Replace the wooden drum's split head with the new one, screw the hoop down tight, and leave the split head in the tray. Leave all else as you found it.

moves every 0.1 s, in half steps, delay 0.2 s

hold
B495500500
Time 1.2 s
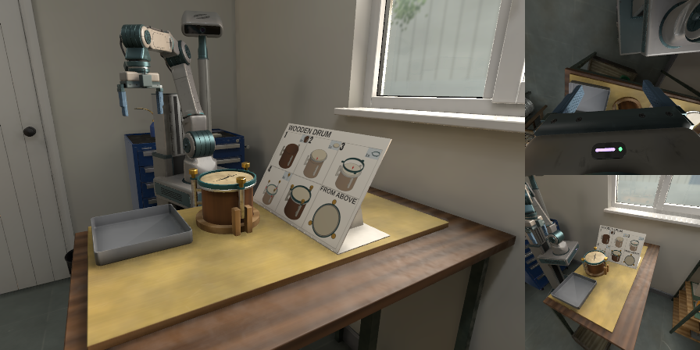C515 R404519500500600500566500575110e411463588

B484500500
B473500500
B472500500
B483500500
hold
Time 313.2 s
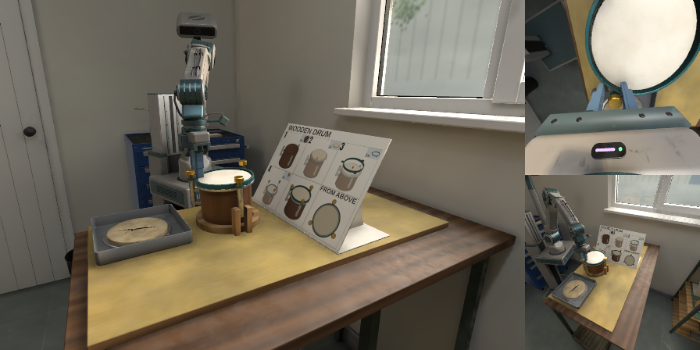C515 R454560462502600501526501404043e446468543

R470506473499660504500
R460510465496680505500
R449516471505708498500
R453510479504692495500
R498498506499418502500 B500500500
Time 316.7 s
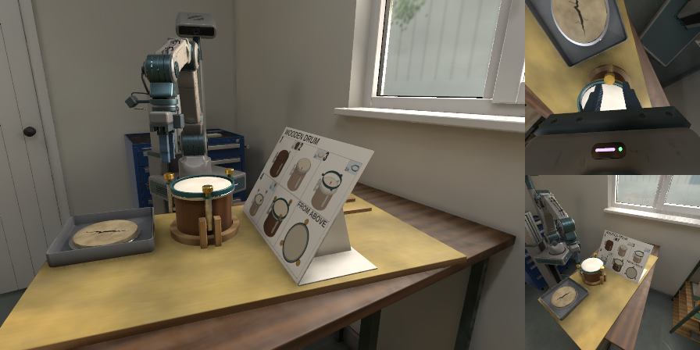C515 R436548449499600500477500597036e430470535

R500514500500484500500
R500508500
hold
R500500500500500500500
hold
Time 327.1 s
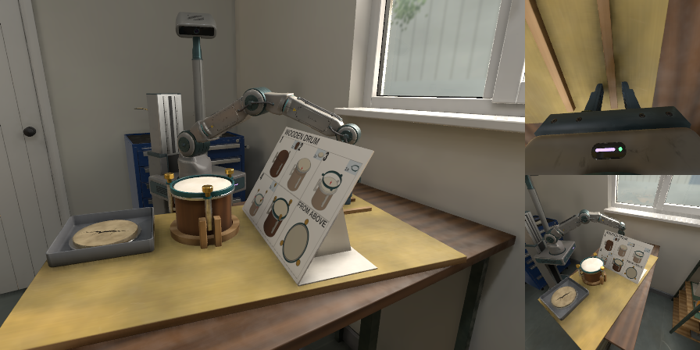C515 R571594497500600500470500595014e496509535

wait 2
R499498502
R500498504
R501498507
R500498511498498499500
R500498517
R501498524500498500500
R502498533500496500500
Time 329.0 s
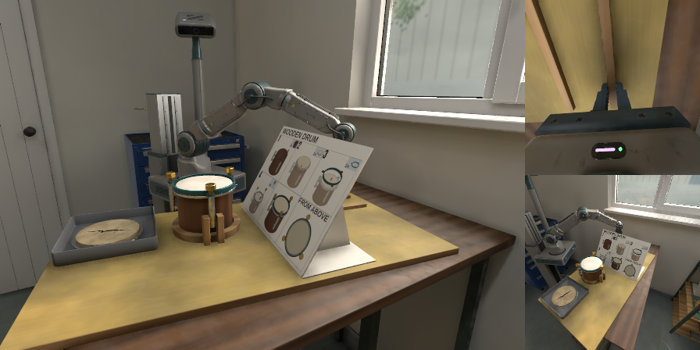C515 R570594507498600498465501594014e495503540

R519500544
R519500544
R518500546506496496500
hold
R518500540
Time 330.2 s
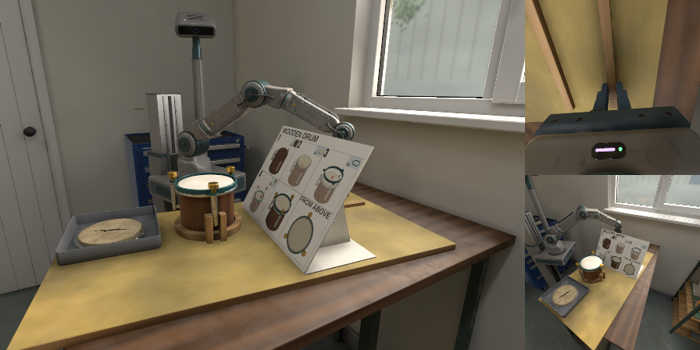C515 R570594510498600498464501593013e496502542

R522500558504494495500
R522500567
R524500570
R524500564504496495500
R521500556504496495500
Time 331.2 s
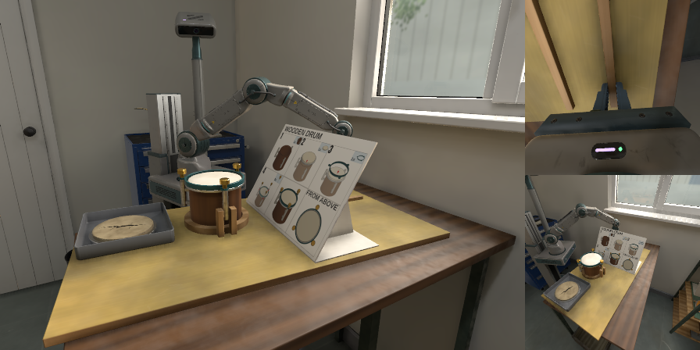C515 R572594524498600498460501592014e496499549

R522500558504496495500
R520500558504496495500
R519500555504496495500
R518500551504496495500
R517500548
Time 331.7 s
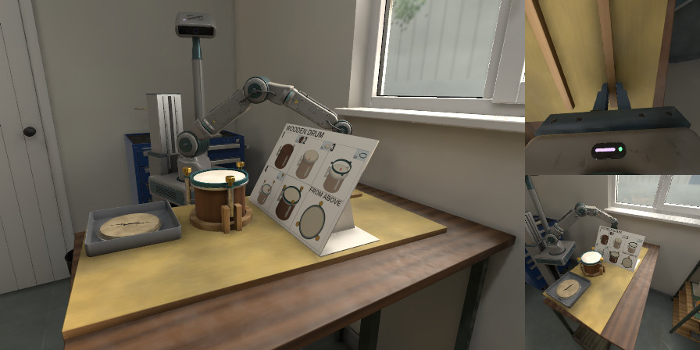C515 R574594531498600498458501591014e497498552

R518500542504496495500
R515500538
R513500533
R507500525
R504500517
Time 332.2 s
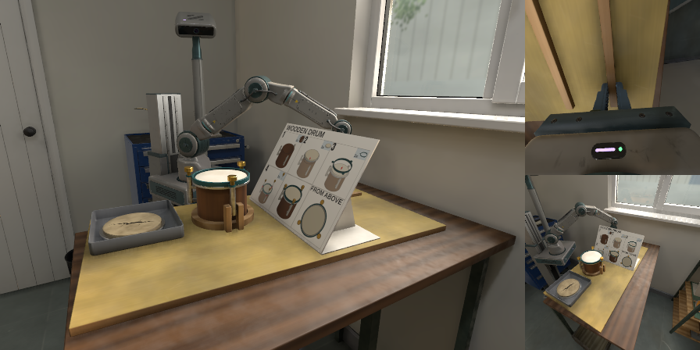C515 R574594532498600498458501591014e497498553

R502500512
R500500511
R500500511
R500500511
R500500511
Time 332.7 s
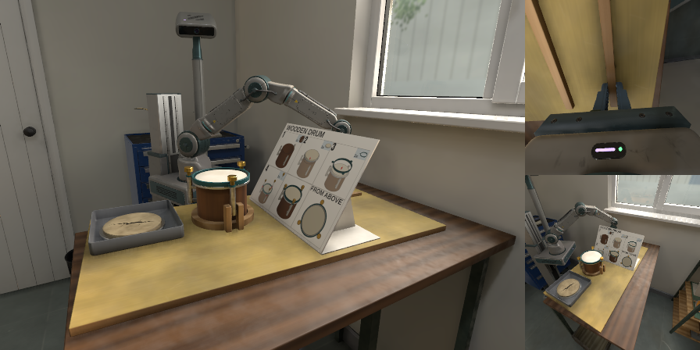C515 R574594532499600499457501590014e497497552

R499498502500500500500
hold
hold
R499498504
R500500500500500500500 B500500500
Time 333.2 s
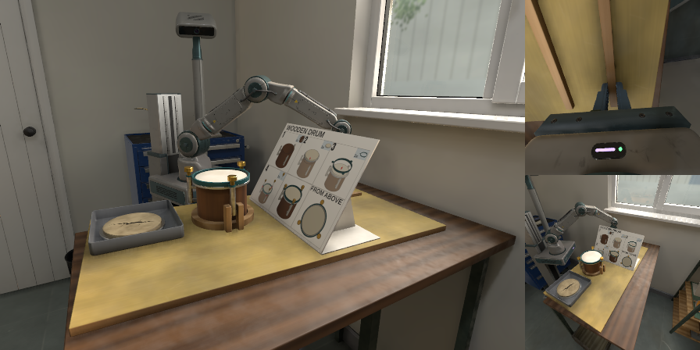C515 R574594532499600499457500590014e497497552

hold
hold
hold
R500500500
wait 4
R500500500500500500522
hold
hold
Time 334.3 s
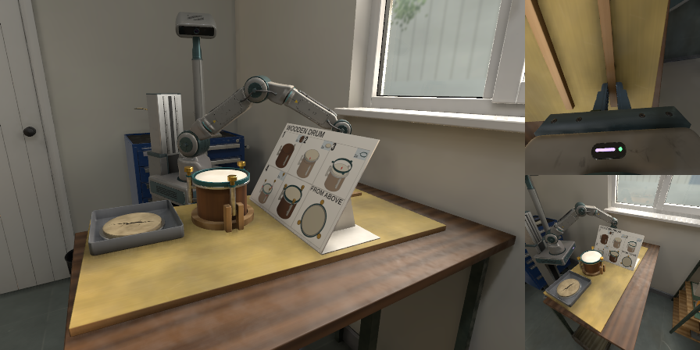C515 R574594532499600499458500591022e497498552

hold
R499488502501498498500
R500466506
R487452523
R463454550500502500500
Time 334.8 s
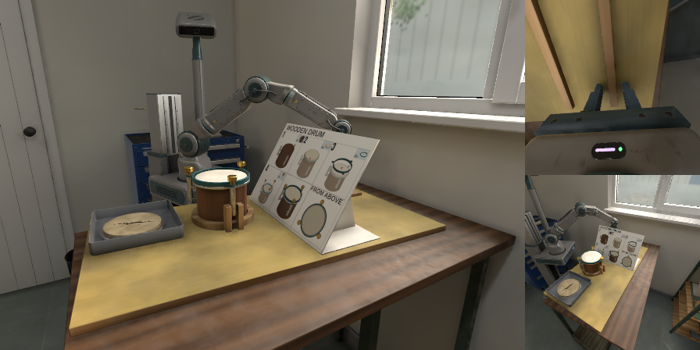C515 R574592533499600500457500590036e496496552

R433460566499506502497
R410462563500512504500
R392464549499518508494
R381466534498522510500
R374466518497526512495
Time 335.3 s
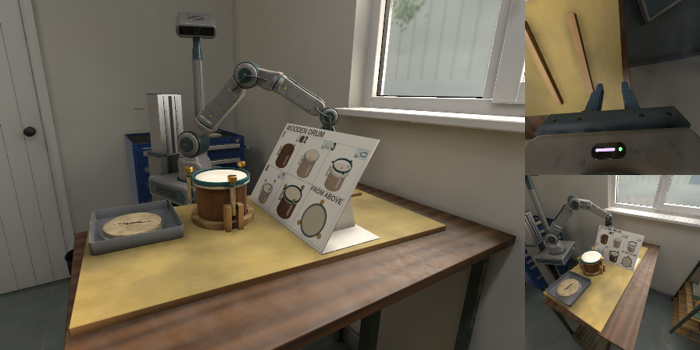C515 R558581546498600499463500593028e480479561

R372466502497528514500
R372468491496528516496
R373470483494528515500
R373472472493530512495
R373474466494530510500
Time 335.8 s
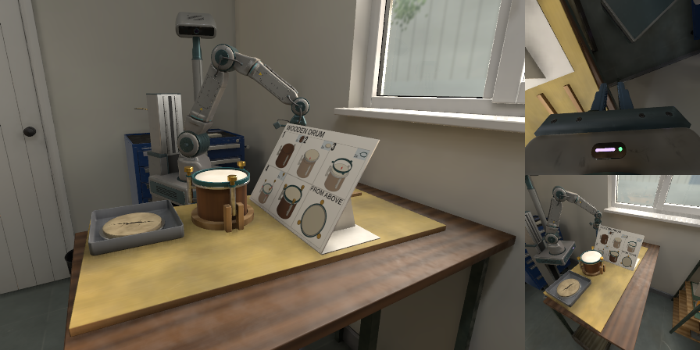C515 R522571548486599497488502599019e458465568

R374478460494528509496
R378480455494528509500
R379482451493528506500
R382484446493528506500
R381488443492528503490
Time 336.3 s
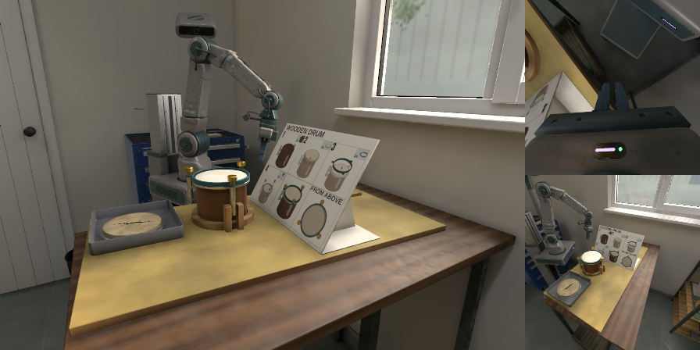C515 R489565538479598496514507599010e435460573

R384490440493528501500
R384492440493528501500
R385496436494526500500
R389498434494526498500
R390500432494528498500
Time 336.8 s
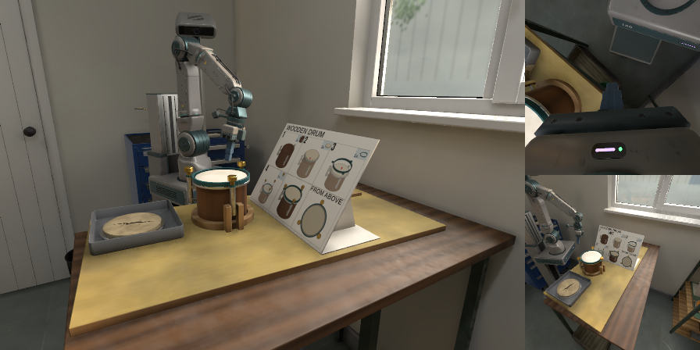C515 R461563525477597496536512593000e419459580

R390504432495528496500
R390508430494528493500
R391512428495528491500
R394516427497528492500
R396520426497528490500
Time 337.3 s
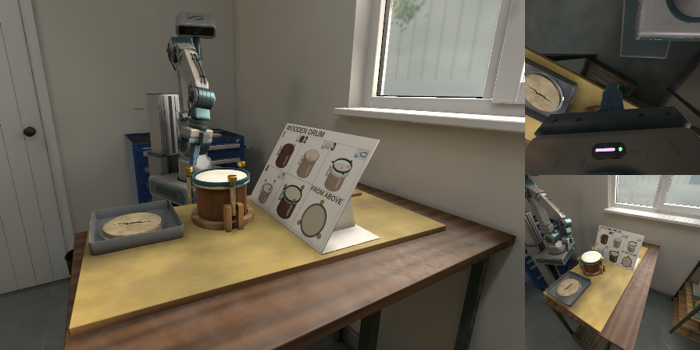C515 R430565505483599497561513579000e419459578

R396522426498528488500
R396528426498528488500
R400534427498526488500
R404540429497526490500
R403548431499524491500
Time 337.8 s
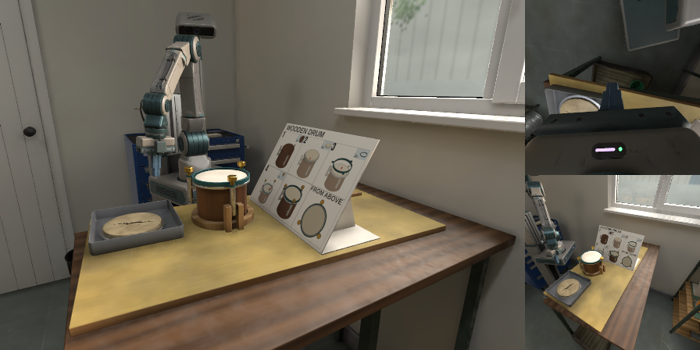C515 R404572487494600500579505561000e430462555

R407560432500520494500
R411572436500516496500
R429576452499510497500
R455572473
R479558487
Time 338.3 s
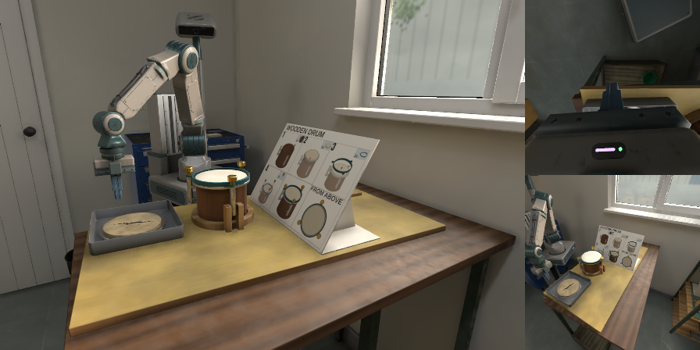C515 R382586472500600501588500547000e426476524

R495536496
R498518499
R500506500
hold
hold
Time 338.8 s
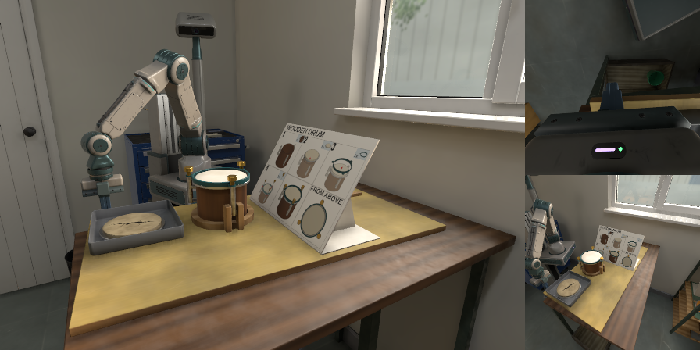C515 R378597470500600500589500546000e423480518

hold
hold
R502496494
R505494487
R506494485
R508498486
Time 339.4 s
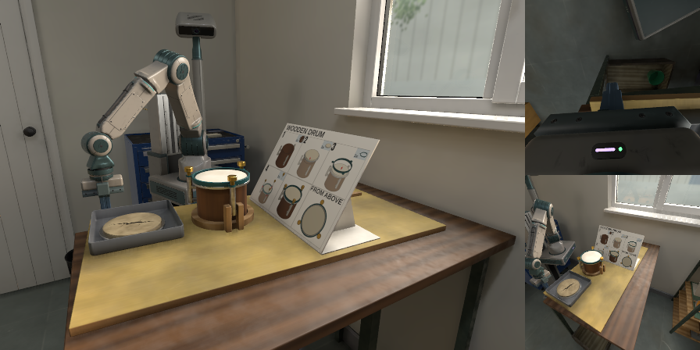C515 R379597468500600500589500546000e424480518

R508500486
R508500486
R507500481
R512500475
R516500466
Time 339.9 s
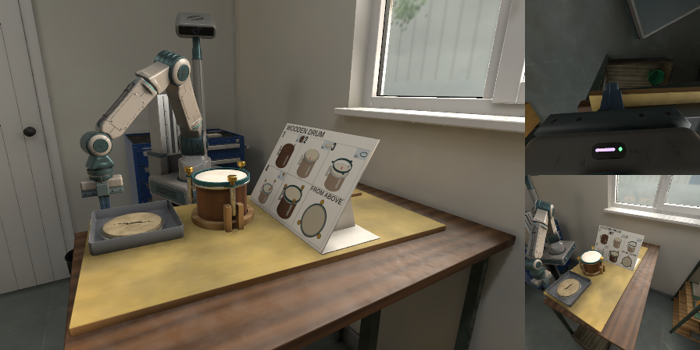C515 R380596466500600501589499546000e424481517

R519500458
R523500453
R525500460
R524500462
R524500462e512512487
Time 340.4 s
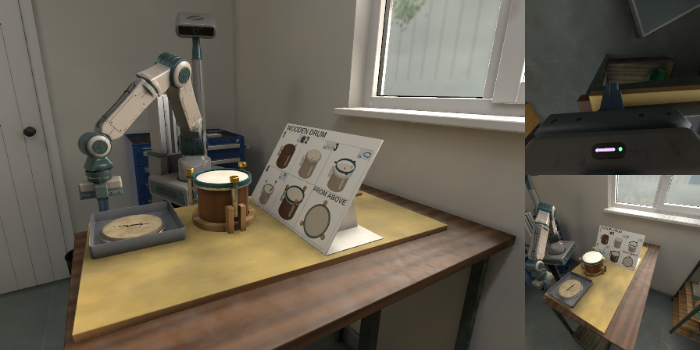C515 R382596461499600502589500545000e426484514

R524500462
R522500468
R518500471
R519500475
R519500475
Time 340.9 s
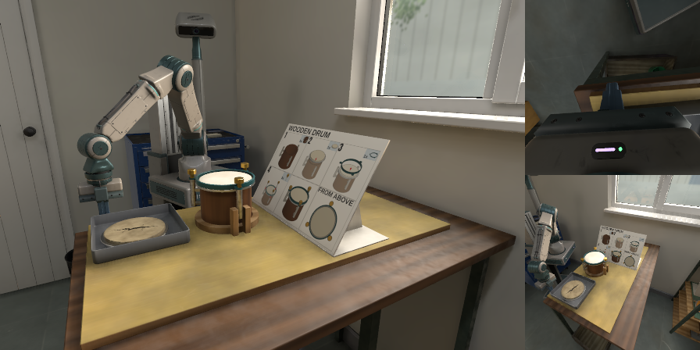C515 R384596456499600502589500546000e428486512

R518500473
hold
R516500483
hold
hold
R506500502
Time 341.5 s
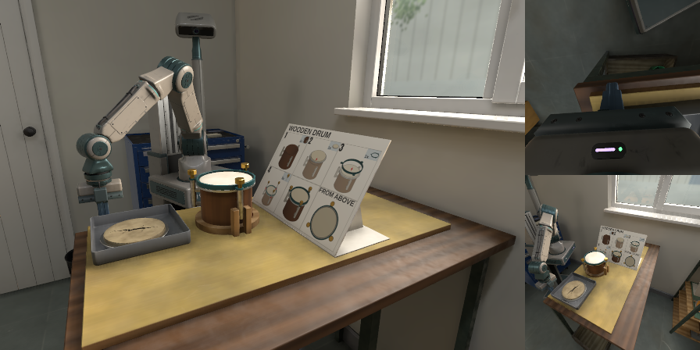C515 R384596455499600502589500546000e428487511

R499498523497500497513
R495488556497510497500
R496474580498522499539
R525454577500536500500
R556438559500546500518
R575430543500552500500
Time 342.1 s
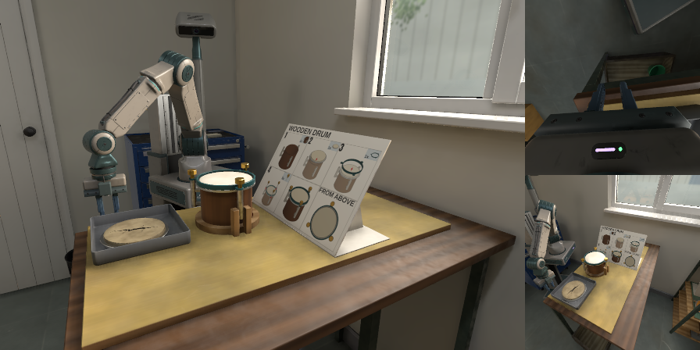C515 R385592467500600500593500536042e430477523

R582430533501554498500
R586432522503554499500
R587434514503552499500e535476568
R574444510503540499500
R555460507501526498500
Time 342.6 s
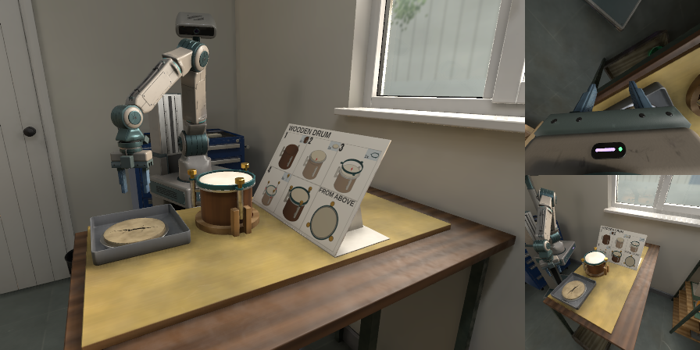C515 R405574476500600500599500489060e440467544

R531476504500512500500
R518486503500504500500
hold
hold
hold
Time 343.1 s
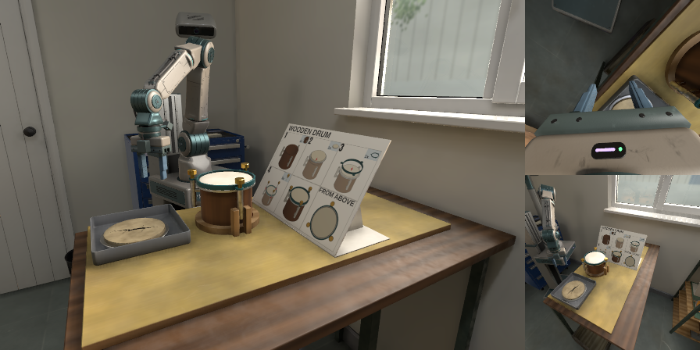C515 R416566478500600500596500472060e441464551

hold
hold
hold
hold
hold
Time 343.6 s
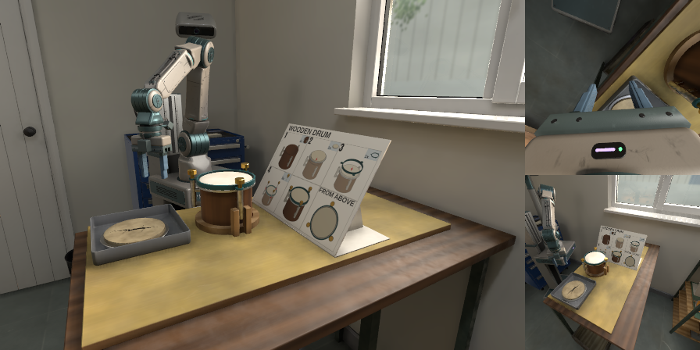C515 R416566478500600500596500472060e441464551

hold
hold
hold
hold
hold
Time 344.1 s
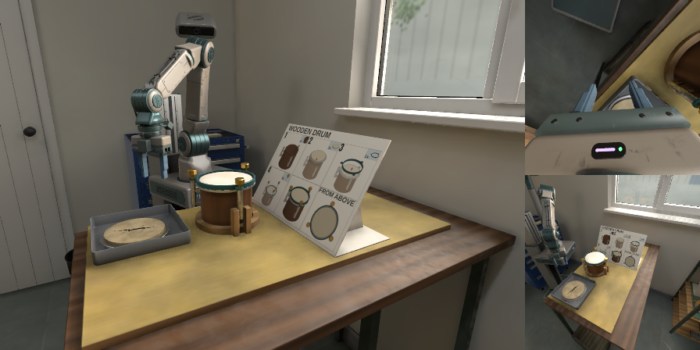C515 R416566478500600500596500472060e441464551

done
